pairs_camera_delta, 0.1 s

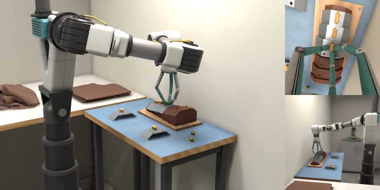R 118 33 1867, -2 96 29, 97 -5 24, 8, tips 0 -14 199, 7 4 198, -8 4 198. Camera 1486, -1 -96 -28

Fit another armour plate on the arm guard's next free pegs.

position x=-1 y=+2 z=+0 grip=-8 thumb thumb_x=+0 thumb_y=+15 thumb_z=-6 index index_x=-5 index_y=-12 index_z=-4 middle middle_x=+5 middle_y=-10 middle_z=-4
